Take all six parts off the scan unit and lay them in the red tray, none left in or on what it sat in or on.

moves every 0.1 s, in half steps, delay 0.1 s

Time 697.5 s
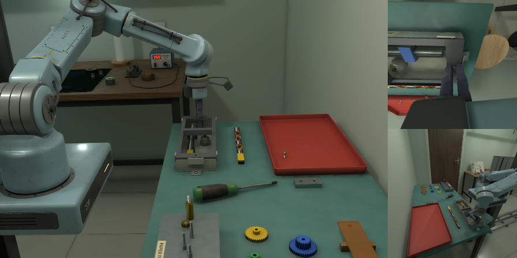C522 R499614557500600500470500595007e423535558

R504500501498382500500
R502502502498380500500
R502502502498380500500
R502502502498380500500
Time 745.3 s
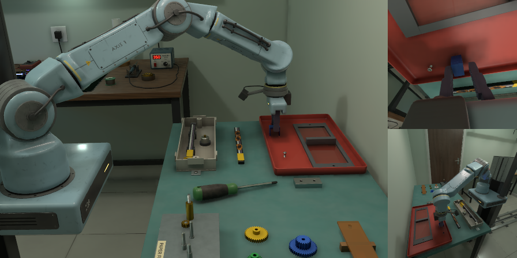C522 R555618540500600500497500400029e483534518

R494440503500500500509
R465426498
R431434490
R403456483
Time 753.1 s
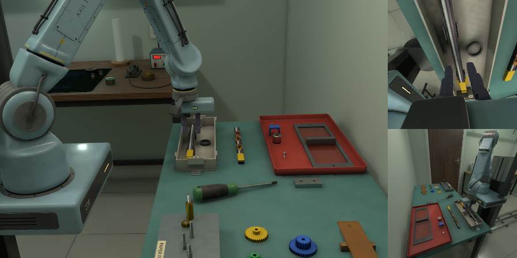C522 R490615523500600500600500496025e458493500

R506518501
R506506501
hold
hold
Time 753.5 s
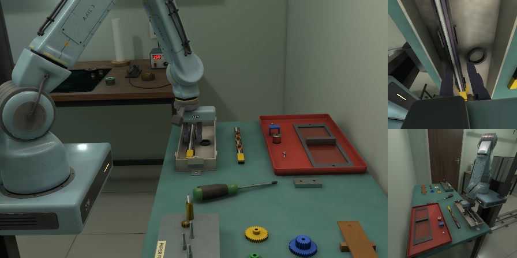C522 R491620523500600500600500496025e461496502

R500500500500500500487
hold
hold
hold
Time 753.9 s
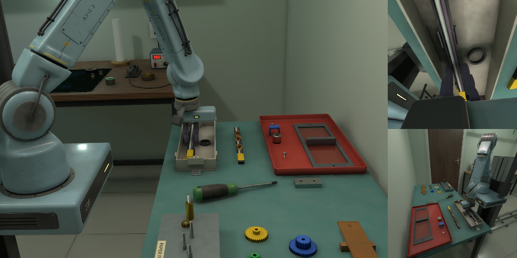C522 R491620523500600500600500496015e461496502

hold
R500500500500500500496
hold
hold
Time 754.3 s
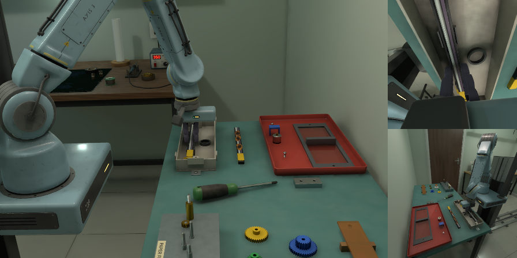C522 R491620523500600500600500496015e461496502

R500474500
R506448499
R539436493
R579442486
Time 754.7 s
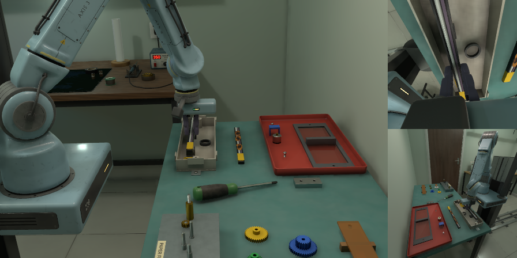C522 R492613523500600500600500496015e458493500

R610462479e532512474
R628484475e554534482
R632500477e567548486
R634502474
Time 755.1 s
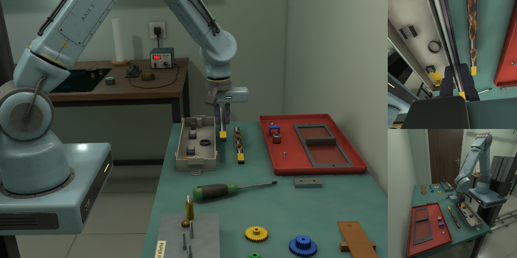C522 R517606519500600500600500496015e464495494

R634502474
R634504476
R626516478
R612530480
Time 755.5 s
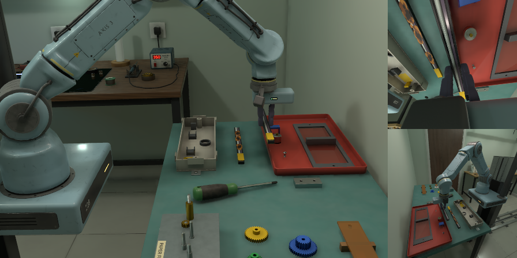C522 R546606514500600500600500496015e480508491

R577542486
R541546493
R516532497
hold
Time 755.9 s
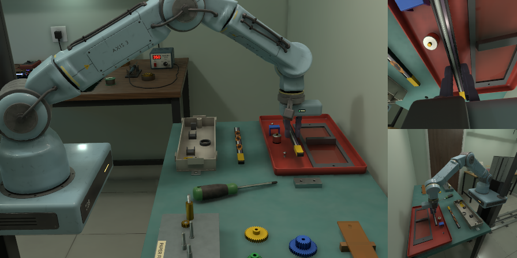C522 R560615511500600500600500496015e491524490

hold
hold
R498522500
R498542500
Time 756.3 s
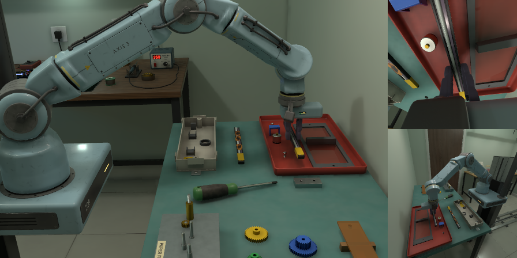C522 R560616511500600500600500496015e492525490

R500540500
R500520500500498500510
hold
R500502500500500500500
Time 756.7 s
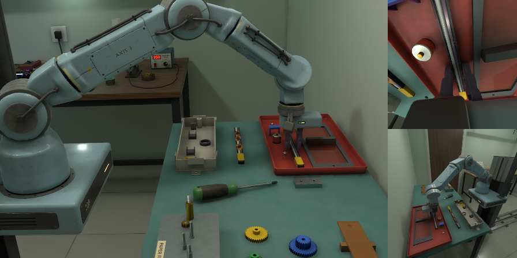C522 R560623511500600500600500497023e494529490

hold
hold
hold
R498474500
R494444501
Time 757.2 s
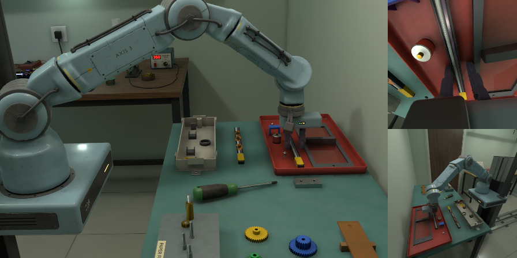C522 R560622511500600500600500497025e494529490

R487412498
R479400496500500500525
R455406486e448416491
R427422478
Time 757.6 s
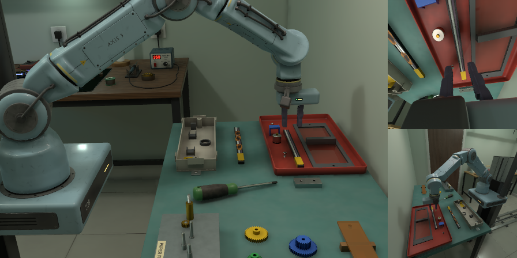C522 R556604510500600500600500497032e488518488

R414442475
R414458473
R429472478
R449482485
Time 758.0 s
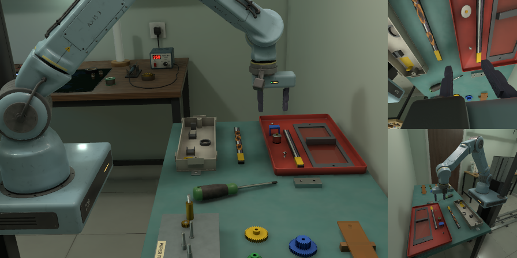C522 R538592505500600500600500497050e474500485

R474492492
R491498497
hold
hold
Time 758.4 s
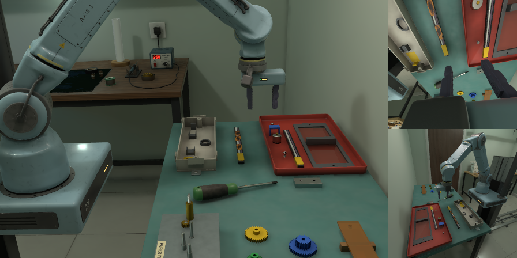C522 R533590503500600500600500497050e468494483

hold
hold
hold
hold
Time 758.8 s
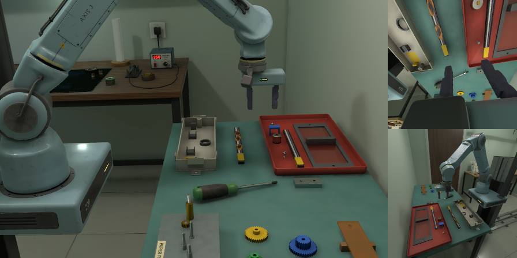C522 R533590503500600500600500497050e468494483

hold
hold
hold
hold
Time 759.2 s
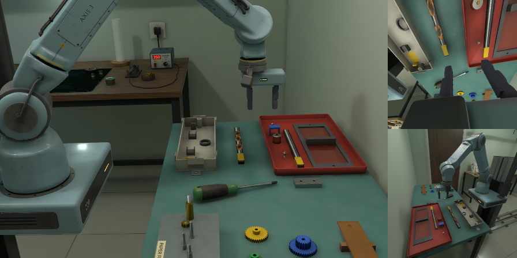C522 R534590503500600500600500497050e468495483

done
